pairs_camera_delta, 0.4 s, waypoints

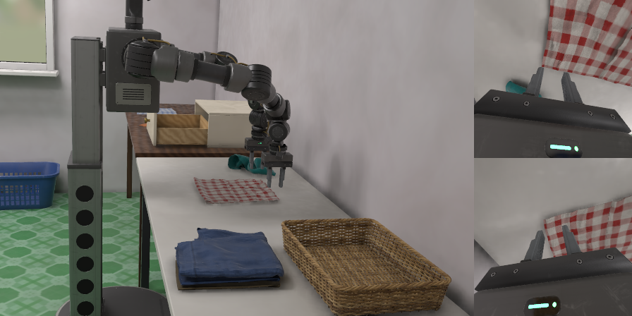R 146 100 2087, -7 97 24, -97 -1 -23, 36. L 85 35 2326, -6 97 25, -97 0 -23, 36. Base. Camera 666, 6 -97 -24

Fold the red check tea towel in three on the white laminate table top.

R: position x=+9 y=+11 z=+8 rotation rx=+0.0 ry=+0.0 rz=-0.1 | L: position x=+11 y=+13 z=+3 rotation rx=+0.0 ry=+0.0 rz=-0.1
